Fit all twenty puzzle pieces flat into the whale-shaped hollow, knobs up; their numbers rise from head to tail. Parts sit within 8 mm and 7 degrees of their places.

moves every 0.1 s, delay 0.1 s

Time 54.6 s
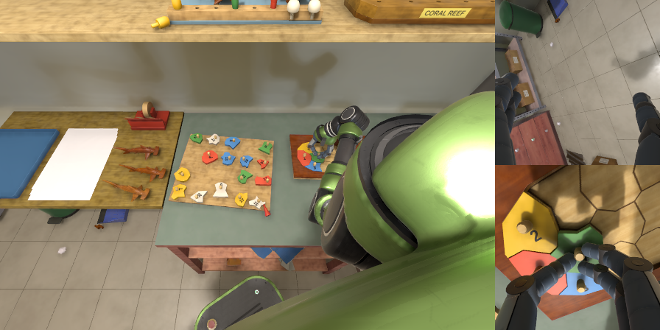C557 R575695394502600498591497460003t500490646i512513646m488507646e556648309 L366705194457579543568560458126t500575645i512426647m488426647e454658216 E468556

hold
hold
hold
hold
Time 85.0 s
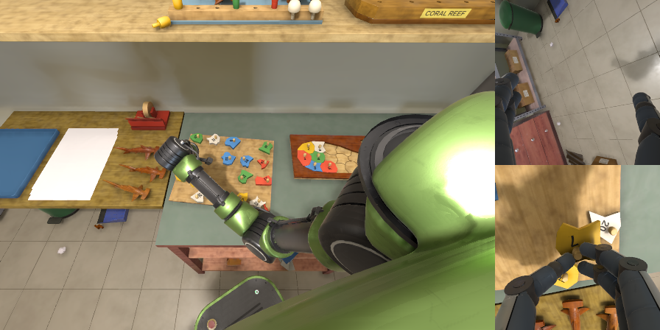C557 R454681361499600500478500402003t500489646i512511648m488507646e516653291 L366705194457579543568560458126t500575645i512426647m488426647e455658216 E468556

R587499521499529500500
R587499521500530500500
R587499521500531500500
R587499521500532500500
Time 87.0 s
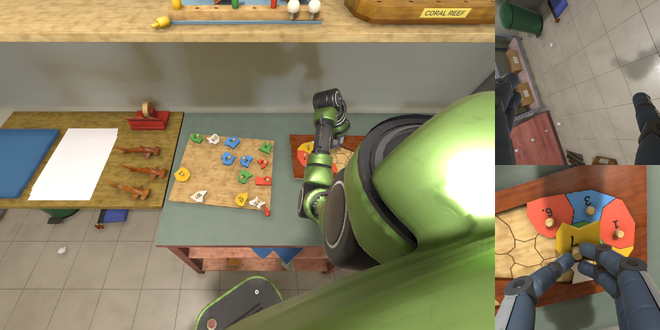C557 R584683394495600501403495524003t500488646i512511648m488507646e551644317 L366705194457579543568560458126t500575645i512426647m488426647e454658216 E468556

R529520506
R515522502
R505517500
hold
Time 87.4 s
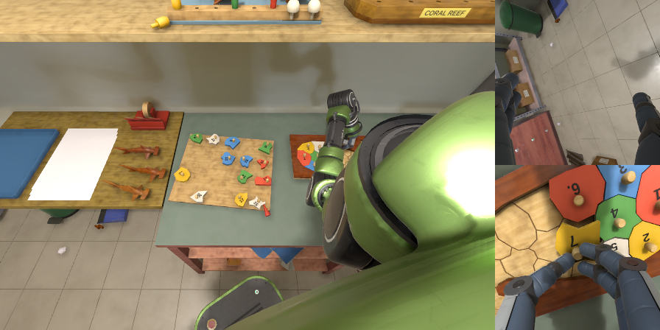C557 R594689397495600500405495532003t500488646i512511648m488507646e554642320 L366705194457579543568560458126t500575645i512426647m488426647e454658216 E468556

hold
hold
hold
hold
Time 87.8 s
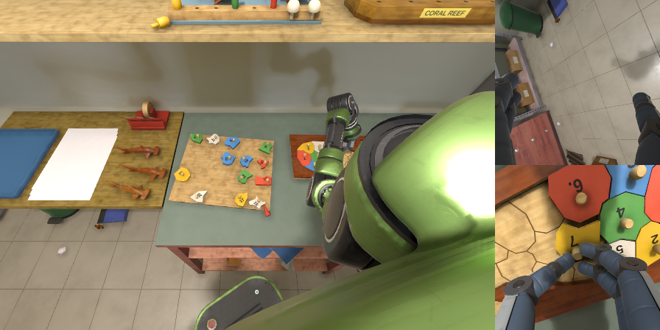C557 R594691396495600501405495532003t500488646i512511648m488507646e554642320 L366705194457579543568560458126t500575645i512426647m488426647e454658216 E468556

hold
hold
R499498498
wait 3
R499499499
R499499500498498501500
R498500500496496503500
R498500500495496503500
R499501500
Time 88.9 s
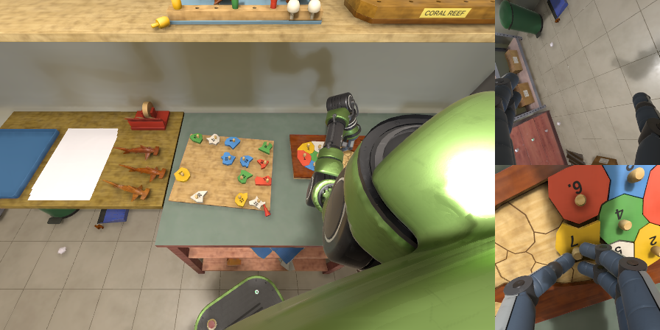C557 R593691397493600498405494529003t500488646i512511648m488507646e554641321 L366705194457579543568560458126t500575645i512426647m488426647e454658216 E468556

R499503499
R500504499
R500506499
R500506499
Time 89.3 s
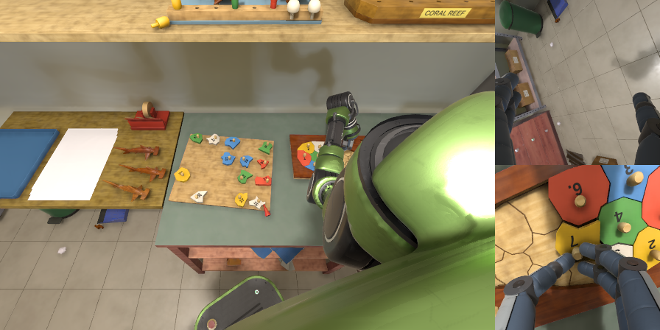C557 R593692397493600496404494529003t500488646i512511648m488507646e555641322 L366705194457579543568560458126t500575645i512426647m488426647e454658216 E468556

R500507499
R499506499501499500500
R499507498
R499506498
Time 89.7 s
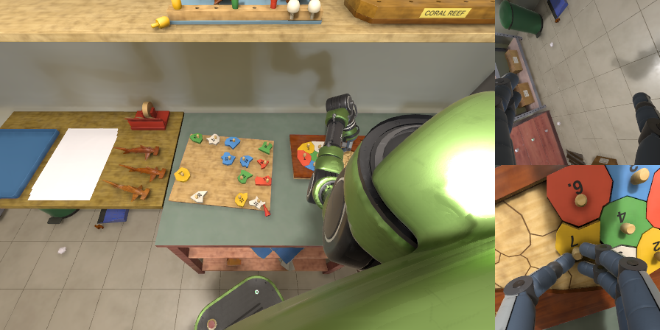C557 R593694397493600496404494528003t500488646i512511648m488507646e554641321 L366705194457579543568560458126t500575645i512426647m488426647e454658216 E468556

R499504498502499496500
R498501498504500492500
R498500498504500492500
hold
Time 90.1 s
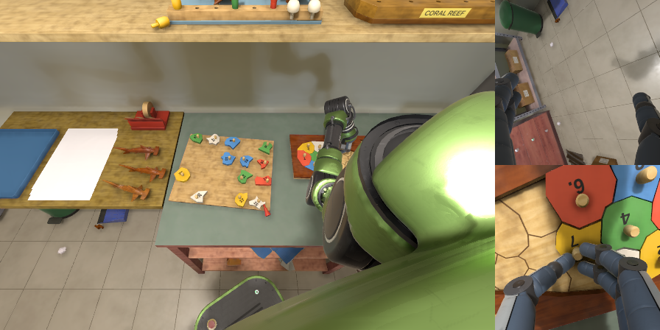C557 R593695397497600498404497527003t500488645i512511648m488507646e553643319 L366705194457579543568560458126t500575645i512426647m488426647e454658216 E468556

hold
hold
hold
Rt500502500i500497499
Rt500499500i500499500
